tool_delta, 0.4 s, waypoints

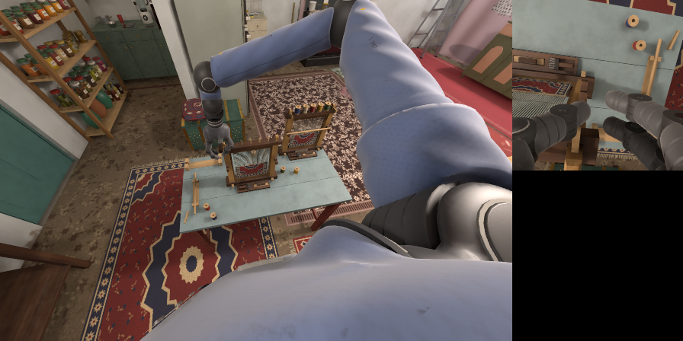R -175 619 557, -6 100 -1, -96 -6 -27, 13, tips 0 -19 177, 15 17 178, -15 17 178. Base. Head -23 53. Camera 995, 0 81 59, 100 0 0

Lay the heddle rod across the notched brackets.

R498494476501500501501t500500500i500500500m500500500 B500500500 E500500
